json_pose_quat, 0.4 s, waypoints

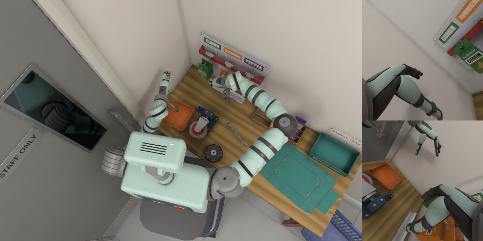R 510 -98 1094, 6 -3 -100, 38 93 0, 66, tips 13 0 105, 17 79 105, 3 78 105. L 490 150 1123, 64 9 -76, -75 -11 -65, 81, tips 13 10 103, 18 -89 104, 3 -90 105. Base. Camera -110 -254 2406, 30 21 -93, 23 -96 -15
{"right": {"position": [0.510, -0.098, 1.094], "rotation": [0.031, 0.192, 0.981, -0.009], "gripper": 0.066, "thumb": [0.013, 0.000, 0.105], "index": [0.017, 0.079, 0.105], "middle": [0.003, 0.078, 0.105]}, "left": {"position": [0.490, 0.150, 1.123], "rotation": [0.259, -0.709, 0.616, -0.227], "gripper": 0.081, "thumb": [0.013, 0.010, 0.103], "index": [0.018, -0.089, 0.104], "middle": [0.003, -0.090, 0.105]}, "base": [0.000, 0.000, 0.000]}

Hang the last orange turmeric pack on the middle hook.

{"right": {"position": [0.453, -0.230, 1.074], "rotation": [0.027, 0.191, 0.981, -0.009], "middle": [0.003, 0.079, 0.105]}, "left": {"position": [0.490, 0.148, 1.123], "rotation": [0.260, -0.708, 0.616, -0.226], "middle": [0.003, -0.089, 0.105]}}
